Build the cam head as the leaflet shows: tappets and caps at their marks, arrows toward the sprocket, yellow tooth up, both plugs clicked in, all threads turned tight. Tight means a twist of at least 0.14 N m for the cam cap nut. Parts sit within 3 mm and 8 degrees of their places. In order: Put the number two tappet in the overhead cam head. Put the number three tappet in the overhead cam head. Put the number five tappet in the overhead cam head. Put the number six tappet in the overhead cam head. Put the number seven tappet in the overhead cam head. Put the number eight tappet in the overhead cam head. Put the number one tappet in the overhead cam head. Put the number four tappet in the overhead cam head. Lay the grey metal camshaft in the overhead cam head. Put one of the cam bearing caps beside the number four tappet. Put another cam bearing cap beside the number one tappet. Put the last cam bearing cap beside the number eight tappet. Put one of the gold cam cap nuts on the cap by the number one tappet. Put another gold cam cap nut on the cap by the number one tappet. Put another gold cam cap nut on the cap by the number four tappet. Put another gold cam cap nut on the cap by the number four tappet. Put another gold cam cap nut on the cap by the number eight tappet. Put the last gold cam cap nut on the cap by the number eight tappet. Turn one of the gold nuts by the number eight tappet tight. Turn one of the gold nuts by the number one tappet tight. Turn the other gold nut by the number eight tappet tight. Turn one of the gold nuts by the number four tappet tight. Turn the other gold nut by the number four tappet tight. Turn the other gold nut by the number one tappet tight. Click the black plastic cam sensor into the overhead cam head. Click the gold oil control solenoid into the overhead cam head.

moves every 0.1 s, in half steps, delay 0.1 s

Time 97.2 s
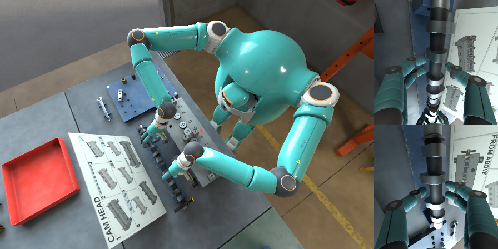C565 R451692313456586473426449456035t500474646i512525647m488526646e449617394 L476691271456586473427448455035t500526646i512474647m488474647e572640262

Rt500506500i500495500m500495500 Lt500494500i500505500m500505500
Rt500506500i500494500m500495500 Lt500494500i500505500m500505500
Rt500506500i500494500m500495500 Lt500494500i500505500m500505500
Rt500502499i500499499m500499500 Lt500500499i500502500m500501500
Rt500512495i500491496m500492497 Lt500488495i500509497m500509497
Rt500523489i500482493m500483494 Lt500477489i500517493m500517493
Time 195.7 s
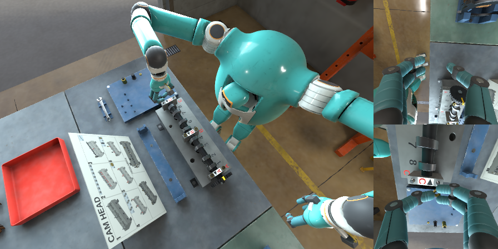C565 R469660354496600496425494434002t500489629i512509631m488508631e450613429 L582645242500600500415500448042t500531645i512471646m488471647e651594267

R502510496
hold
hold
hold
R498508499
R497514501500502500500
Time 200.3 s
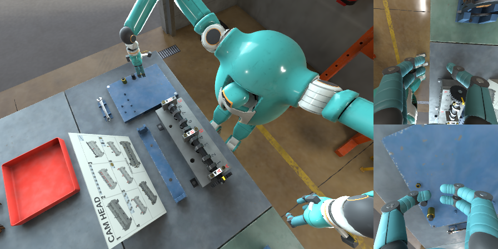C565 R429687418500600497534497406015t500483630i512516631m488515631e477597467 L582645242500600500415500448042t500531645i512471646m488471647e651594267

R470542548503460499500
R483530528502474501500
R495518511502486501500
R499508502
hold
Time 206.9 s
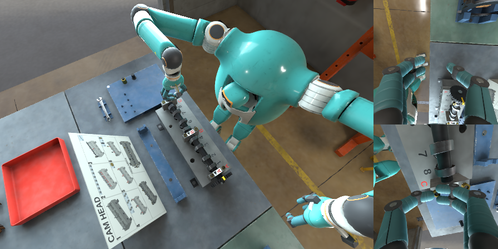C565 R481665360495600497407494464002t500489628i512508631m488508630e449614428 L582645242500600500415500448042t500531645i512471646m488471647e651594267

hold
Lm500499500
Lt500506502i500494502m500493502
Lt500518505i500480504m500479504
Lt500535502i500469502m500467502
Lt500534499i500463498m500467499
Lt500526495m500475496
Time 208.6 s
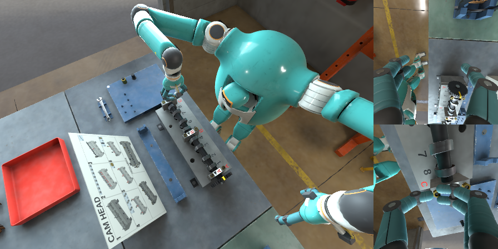C565 R481665360495600497407494464006t500486629i512510631m488510630e449614428 L576640245500600500415500448101t500560645i512442647m488441647e646592265

R498478499t500482501i500520500m500520500 L413512551t500492502i500510501m500513501e431472488
R496480498500498500500t500482507i500525510m500525510 L416518550501500503500t500498500i500501500m500502500e427474491
R498482499t500478516i500526516m500526517 L416522550t500489500i500508500m500508500e426480493
R499482497500496500500t500476514i500526513m500526513 L414526549t500502498i500496499m500496499
R496486498t500481508 L417532548t500503499
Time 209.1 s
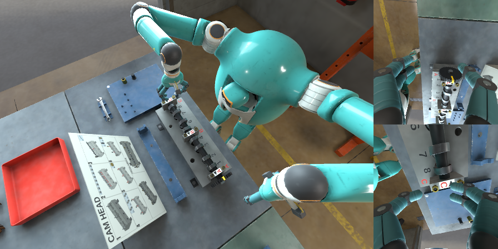C565 R481660360495600497407494463060t500463637i512539641m488539641e450612427 L553644258500600500415500448088t500553646i512448647m488449647e627585262

R496484498500498500500 L418530546
R496490498501498498500 L423540544i500498500
R495492496501496498500 L431546541
R492494494501494498500 L447544531e443504505
R490496493501494498500 L467538520
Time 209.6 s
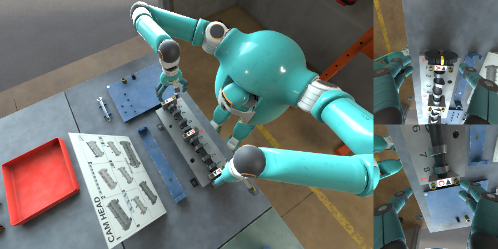C565 R480657359496600497408495460095t500444645i512556647m488555646e449611427 L531654270500600500415500448094t500556646i512444647m488445646e604585262

R491498496501494498500 L484528510
R491500496501494498500 L495518502
R490496493501494498500 L498506499
R490496493501494498500
R492500494
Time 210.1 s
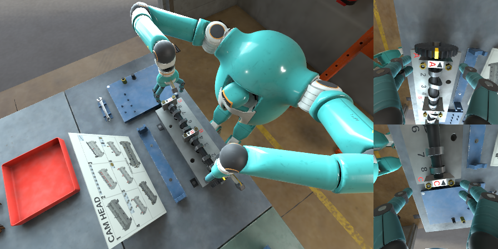C565 R477656358498600498411497455095t500444645i512556647m488555646e449612426 L526660273500600500415500448094t500556646i512444647m488445646e598586262

R493502497500496500500
R495506498500494500500
R496508498501496498500
R497510497501496498500
R497512497501496498500
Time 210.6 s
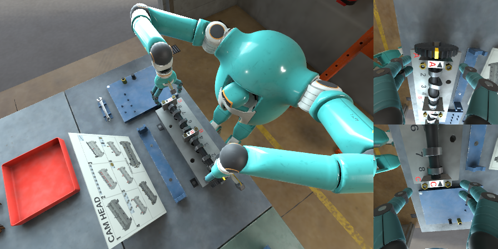C565 R475657357499600499413498451095t500444645i512556647m488555646e449613426 L526660273500600500415500448094t500556646i512444647m488445646e598586262

R496512498500496500500
R497512501500496500500
R500512500
R500510500
R498506499
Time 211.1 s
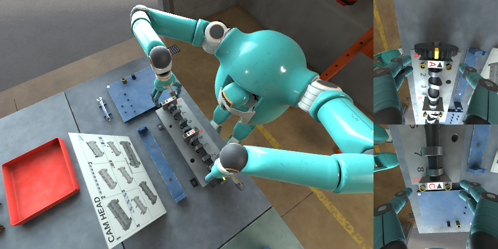C565 R474660356499600499415499448095t500444645i512556647m488555646e449614426 L526660273500600500415500448094t500556646i512444647m488445646e598586262

hold
hold
hold
R497504501 L505504502502500501500
R489508504 L512506503501498503500
R476508513 L525504494
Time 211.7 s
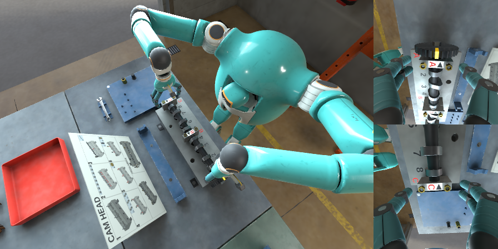C565 R474661356499600499415499448095t500444645i512556647m488555646e449615426 L527660273500600501415500448094t500556646i512444647m488445646e598586262

R469502515 L534502489500500500500
R481500489 L521500512
R498500460 L501500538
R520500456 L477500542
R533498466 L462500536
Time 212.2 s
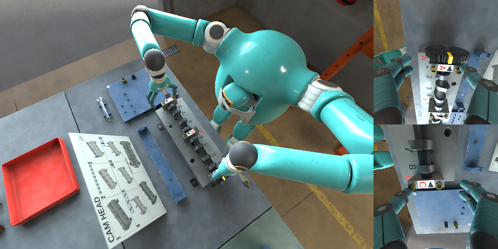C565 R470662355500600500415500448098t500440645i512556647m488555646e449616426 L532661275499600500416499446098t500560645i512444647m488445646e603586261

R524500506t500506501 L476500500t500493501
R505500537t500502501 L496500465t500497500
R480498544 L523500458t500499500
R465500528t500499500 L537500471t500501500
R476500494e500496500 L524500504e523492504
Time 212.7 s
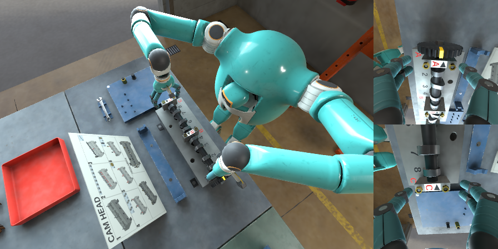C565 R472662357499600499415499448094t500444646i512556647m488555646e449615428 L529661274499600501415499447094t500556645i512444647m488445646e600587261

R497500463e492502459 L501500536
R520500456 L477500542
R533500466 L463500534
R524500504t500506501 L476502500t500493501
R505500537 L498500466t500497500
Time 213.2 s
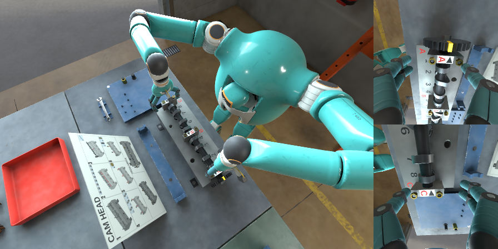C565 R473662351500600499415499448097t500441645i512556647m488555646e448616421 L528661279499600500415499447097t500559645i512444647m488445646e598585263

R480500544t500501500 L523500460t500499500
R464500530 L537500471
R475500493t500499500 L524502504t500501500
R498500462 L501502536
R520502456 L477500542
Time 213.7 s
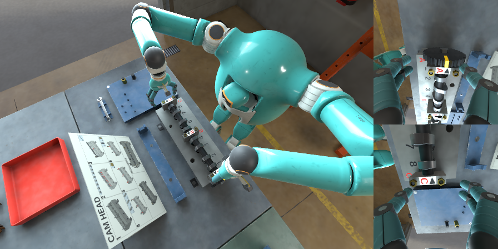C565 R469662357500600498415499448095t500444646i512556647m488555646e449615429 L532661274499600501415499447094t500556645i512444647m488445646e604586261

R533498466 L461498537
R524500504t500506501 L475500502t500493501
R504500539t500502500 L496498465t500497501
R480500544 L523500458t500499500
R465500528 L537502471e540498494
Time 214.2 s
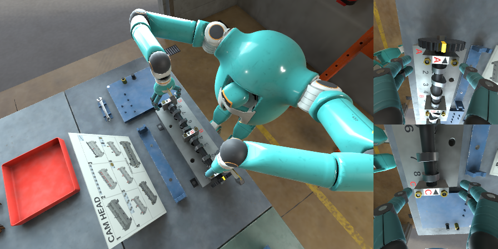C565 R473662355499600499415499448095t500444646i512556647m488555646e448616425 L527661276499600501415500447094t500556645i512444647m488445646e598586262

R476500494 L524502504
R497500463 L501498538
R520502456 L476500544
R533498466 L462500536
R524498504t500506501 L476500500t500493501
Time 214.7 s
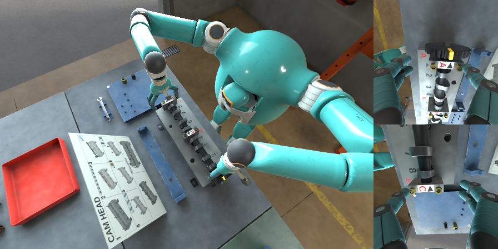C565 R471662352500600499415499448100t500438645i512556647m488555646e448616423 L530661278499600500416499447100t500562644i512444647m488445646e600585262

R505500537t500502500 L499500464t500498501
R480500544 L523500458
R465500528501500498500 L536500470
R476500494 L524500504
R497500463t500499500 L503500537
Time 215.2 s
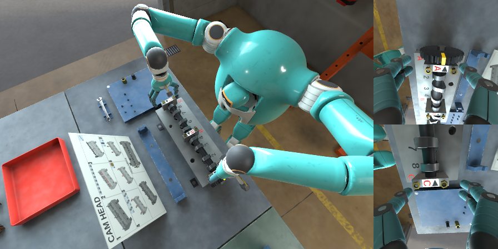C565 R470662358500600499415499448095t500444645i512556647m488555646e449615430 L531661272499600501415499447094t500556646i512444647m488445646e603587261

R520500456 L477500542
R533500466t500503501 L462500536e457490513
R524500504t500506501 L475500502t500493500
R504500539t500502501 L498500466t500497500
R480500544 L523500458t500499500
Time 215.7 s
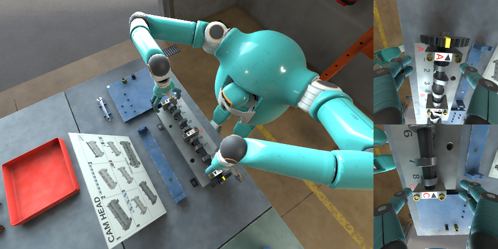C565 R474662351500600499415500448096t500442645i512556647m488555646e448617421 L527661279499600500415499447096t500558646i512444647m488445646e597585262

R465500528 L536500470t500501500
R476500494 L524502504
R498500462e491504461 L501502536
R520500456 L477500542
R533498466t500503500 L464498536
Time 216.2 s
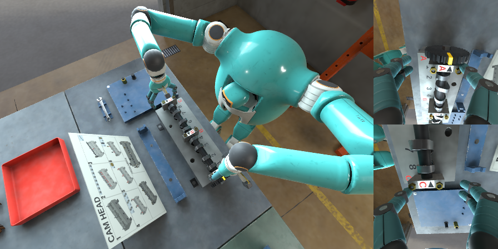C565 R470662355500600500415500448098t500440646i512556647m488555646e449616426 L532662275499600500415499447098t500560645i512444647m488445646e603586261

R524500504t500505500 L475500502t500494501
R505500537 L496500465
R480500544 L523500458t500499500
R464500530 L537500471
R476500494t500499500 L524500504
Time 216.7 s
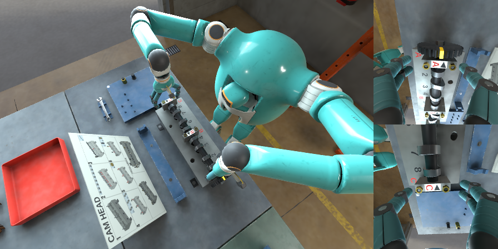C565 R472662357500600499415499448095t500444645i512556647m488555646e449615428 L529661274499600501415499447094t500556645i512444647m488445646e600587261

R498502462 L501500536e494486508
R520502456 L477500542
R533498466 L464500536
R524498504t500506501 L476502500t500494501
R508500536t500502500 L493500466
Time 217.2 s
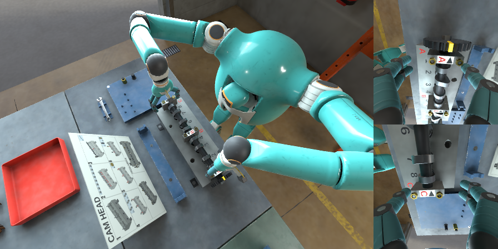C565 R473662351500600499415500448097t500441645i512556647m488555646e448617420 L528661279499600500415499447097t500558645i512444647m488445646e598585262

R499500530 L502500470
R500500511
Lt500501500
hold
hold
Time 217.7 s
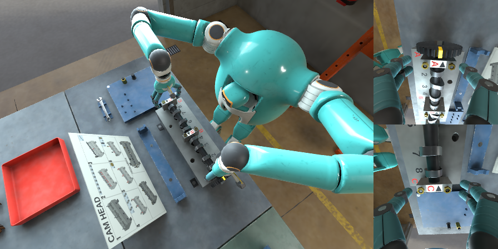C565 R474662356500600499415499448095t500444645i512556647m488555646e449616426 L527661274499600501415499447095t500556645i512444647m488445646e598587261

hold
hold
L499500502
hold
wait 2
R479500512 L521500488
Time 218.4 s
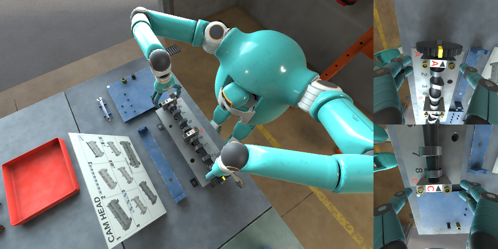C565 R474662356500600499415500448095t500444645i512556647m488555646e449616426 L527661275499600501415499447095t500557645i512444647m488445646e598587261

R462500520 L538500480
R476500496 L526500505
R498500462 L502500538
R521500454 L476500544
R533500466 L462500536t500496501e458488514
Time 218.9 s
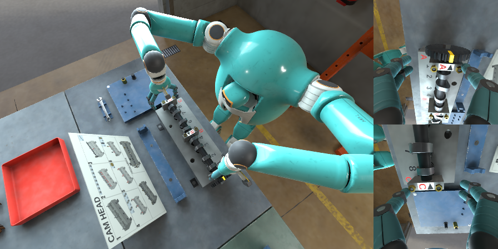C565 R470662353501600500415500447101t500438644i512556647m488555646e448617426 L531661277498600500416499446101t500563644i512444647m488445646e603586261

R524500506t500506501 L476500500t500493501e478498505
R504500539t500502501 L496498465e508510493
R480500544 L523500458t500499500e532510488
R465500528t500499500 L535502470e542504490
R476500494 L524502504t500501500e523498497
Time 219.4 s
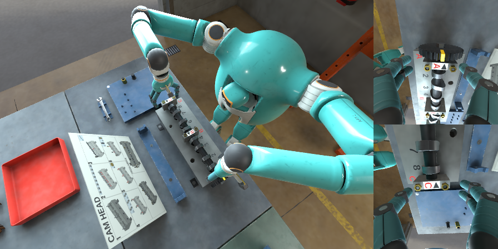C565 R471662358500600499415499448095t500444646i512556647m488555646e449616428 L530661273499600501415499447094t500556645i512444647m488445646e600586261

R498500462 L501500536e496492505
R520500456 L477500542e466490511
R533498466 L464500536t500496501
R524500504t500506501 L476500500t500493501
R505500537t500502500 L497500463t500497500
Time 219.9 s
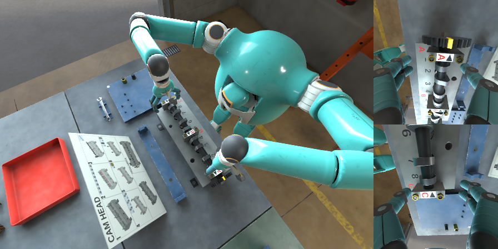C565 R474662351500600499415500448096t500442645i512556647m488555646e447618420 L527661280499600500415499447096t500558645i512444647m488445646e598585262

R480500544 L523500458
R464500530 L537500471t500501500
R476500494 L524502506t500501500
R498500462 L501502536
R520502456 L477500542
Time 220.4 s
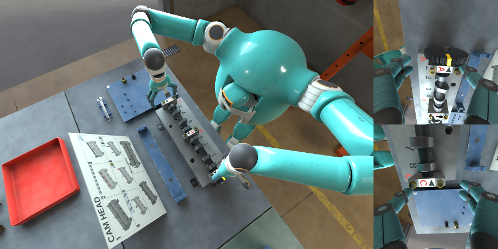C565 R469662356500600499415500448096t500443645i512556647m488555646e449616428 L532662275499600500415499447096t500558645i512444647m488445646e603587261

R533500466 L461498537
R524500506t500505501 L475500502t500493501
R504500539 L499500464t500497500e508502497
R480500544e513480559 L524500456t500499500
R465500528e512484547 L535500470
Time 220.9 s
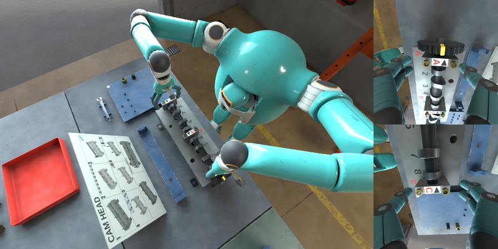C565 R473662356500600499415499448095t500444645i512556647m488555646e448617424 L528662275499600501415499447094t500556645i512444647m488445646e598586262

R475500493 L524500506t500501500
R497502463t500499500 L501500538
R520500456 L477500542
R533498466 L465500535t500496501
R524498504t500506501 L477502498t500493501
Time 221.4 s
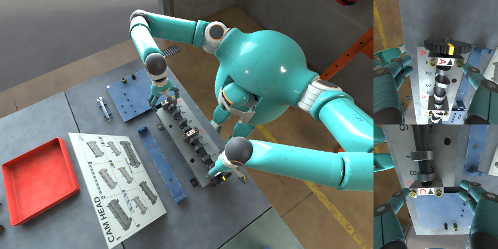C565 R472662351500600499415500448098t500440645i512556647m488555646e448617423 L529661279499600500415499447098t500560645i512444647m488445646e600585262

R505500537 L497500463t500497500
R480500544t500501500 L523500458t500499500
R465500528 L537500473t500501500
R476500494 L524500506
R498500462 L501500536
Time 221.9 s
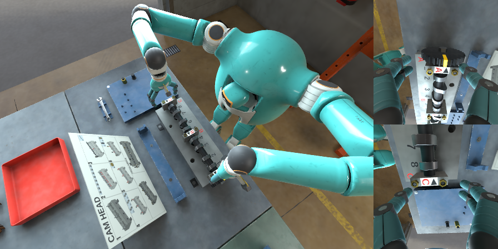C565 R469662358500600499415499448095t500444646i512556647m488555646e449616430 L532661273499600501415499447094t500556645i512444647m488445646e603587260

R520500456 L477500542
R533500466 L464500536
R523500504t500505501 L476502500t500493501
R505500537 L496500465t500497500e503504497
R480500544 L523500458t500499500e529502493
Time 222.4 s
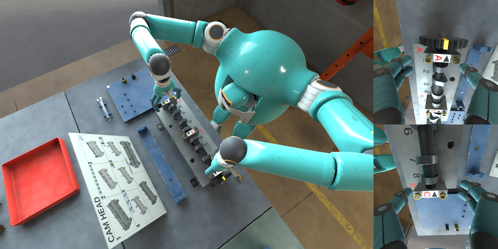C565 R474662353500600499415500448095t500443646i512556647m488555646e448617421 L527662277499600501415500447095t500556645i512444647m488445646e597586262

R464500530 L537500471
R476500494 L524502506t500501500
R498500462t500499500 L501502538
R520500456 L477498542
R533498466t500504500 L464500536
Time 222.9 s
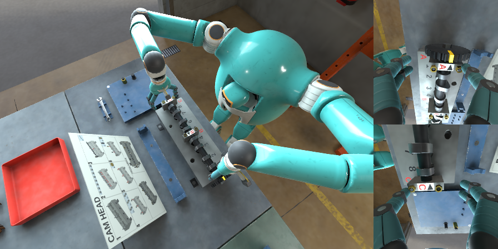C565 R470662353501600500415500447101t500437645i512556647m488555646e448617426 L531662277499600500416499446101t500563644i512444647m488445646e602586261

R524500504t500506501 L476500500t500493501
R504500539t500502500 L497500463t500497501
R480500544 L522500457t500499500
R464502530 L537500471
R476500494 L525500507t500501500
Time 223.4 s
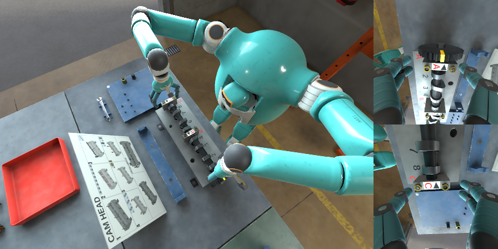C565 R471662358500600499415499448095t500444645i512556647m488555646e449616427 L530662273499600501415499447094t500556645i512444647m488445646e600587261

R498500462 L501500538e492488507
R521500454 L477500542e467484514
R533500466 L465500535t500496501
R524500504t500506501 L477502498t500493501
R508498536t500502500 L493500466t500497500
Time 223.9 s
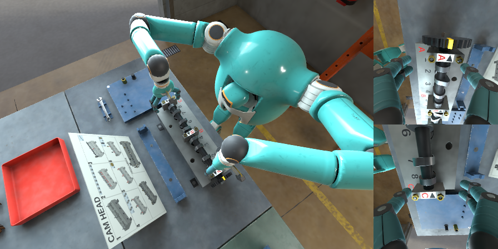C565 R474663351500600499415500448096t500443645i512556647m488555646e447618420 L527662280499600500415499447096t500558645i512444647m488445646e598585262

R499500530 L502500470t500499500
R500500511t500499500
Lt500501500
hold
hold
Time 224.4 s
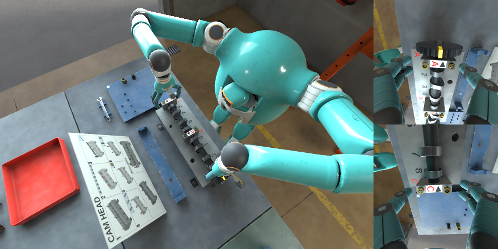C565 R474662356500600499415500448095t500443645i512556647m488555646e448617425 L527662275499600501415499447095t500557646i512444647m488445646e598586262

hold
R481500513 L521500488
R462502520 L538502480
R476500494 L525500507
R498500462 L502500538
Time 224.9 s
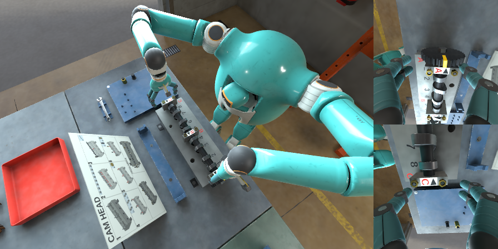C565 R469662358500600499414500448096t500443645i512556647m488555646e449616429 L532662273499600501415499447095t500557645i512444647m488445646e603587261

R520500456 L477500542
R532500468t500504501 L462500536
R524500504t500506501 L476500500t500493501
R505500537t500502500 L497500463
R480500544 L523500458t500499500
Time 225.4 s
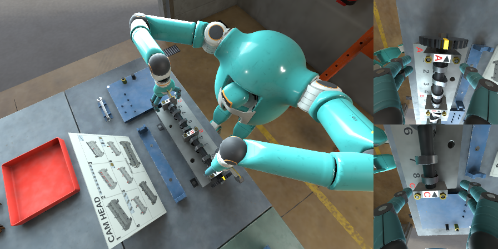C565 R474662353500600499415500448095t500443646i512556647m488555646e447618421 L527662277499600500415500447095t500557645i512444647m488445646e597586262

R465500530 L537500471e540498494
R476500494e501496503 L524500506
R498500462 L501500538
R520500456 L477500542
R535500465 L464502536
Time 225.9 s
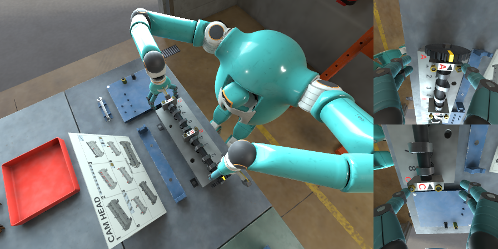C565 R470662354500600500415500447101t500438644i512556647m488555646e448617426 L531661277498600500416499446100t500562644i512444647m488445646e603586261

R524502504t500506501 L477502498t500493501
R502500538t500502501 L497500463t500498500
R480498544 L523500458
R467500529t500499500 L537500471
R475500493 L524500506
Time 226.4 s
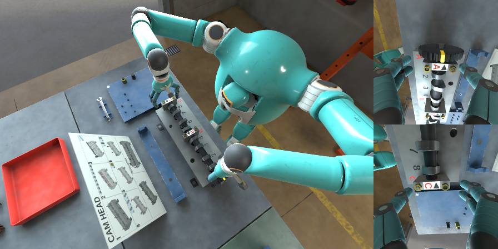C565 R471662358500600499415499448095t500444646i512556647m488555646e449617427 L530662273499600501415499447094t500556645i512444647m488445646e600587261

R495500463 L501500538
R520502456 L477500542
R535500467 L462500536t500497501
R524500504t500506501 L476504500t500494502
R503500537t500502500 L496500465
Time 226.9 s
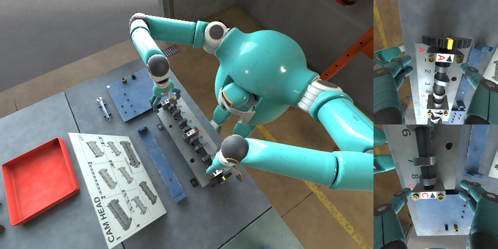C565 R474663351500600499415500448096t500442645i512556647m488555646e447619420 L527662279499600500415499447096t500558645i512444647m488445646e598586262

R480500544 L523500458t500499500e530504492
R466500531 L537500471e540498494
R476500494 L524500506t500501499
R496500461 L501500538t500501500
R520500456 L477500542
